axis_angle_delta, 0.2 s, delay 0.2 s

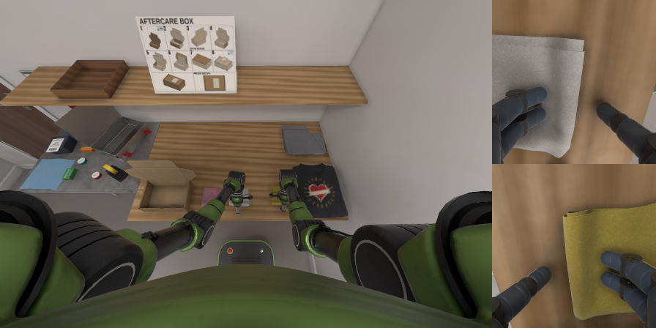R 393 -215 19, -4 0 -100, 100 1 -4, 49, tips 0 -31 145, 12 35 147, -12 34 147. L 381 46 19, -3 -1 -100, -100 0 3, 50, tips 0 31 146, 12 -35 147, -12 -36 147. Base. Head 0 60. Camera 99 0 1017, 50 0 -87, 0 -100 0

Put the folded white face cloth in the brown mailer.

right position: -4.1 0.0 -0.3; rotation: 0.02 1.00 0.02 0.6; gripper: 6.0; thumb: 0.0 -0.7 0.0; index: 0.0 0.6 0.0; middle: 0.0 0.6 0.0
left position: -3.5 0.0 -0.3; rotation: 0.09 1.00 -0.02 0.8; gripper: 6.0; thumb: 0.0 0.7 0.0; index: 0.0 -0.6 0.0; middle: 0.0 -0.5 0.0
base: 0.0 0.0 0.0
head: -0.1 0.0
